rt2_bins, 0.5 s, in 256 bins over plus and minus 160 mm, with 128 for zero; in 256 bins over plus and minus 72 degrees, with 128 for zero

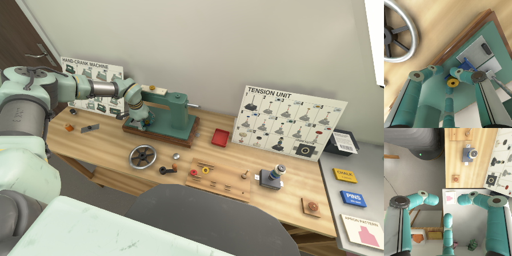R 302 -348 398, 0 0 -100, 86 -51 0, 40, tips 0 -28 133, 24 14 133, -24 14 133. L 530 405 81, 9 4 -100, 25 97 6, 28, tips 0 13 146, 16 -10 147, -31 -14 148. Base. Head 16 51. Camera 93 21 691, 61 17 -77, 27 -96 0

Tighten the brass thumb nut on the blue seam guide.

0 129 128 128 128 128 128 183 128 128 128 128 128 128 128 128 128 129 128 128 116 131 223 209 128 128 128 125 130 127 130 128 127 128 128 128 128 128
